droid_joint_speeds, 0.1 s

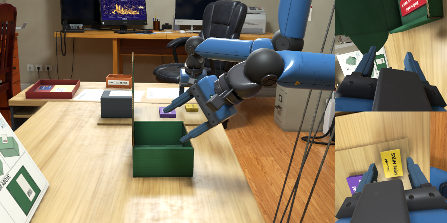R joints 35 -2 93 -16 -79 56, 359 -486 46, 0 -34 -94, -100 0 0, 66. L joints 11 -20 115 36 -55 -144, 464 179 155, 70 -36 -62, -49 38 -78, 64. Torso joints 791. Base. Camera 542 1072 421, -6 -96 -26, -100 5 2

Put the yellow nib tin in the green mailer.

[0.04, 0.05, -0.23, -0.01, 0.18, 0.02, 0.30, 0.01, 0.00, 0.00, 0.01, 0.00, -0.01, 0.32, 0.000, 0.000, 0.000, 0.00]
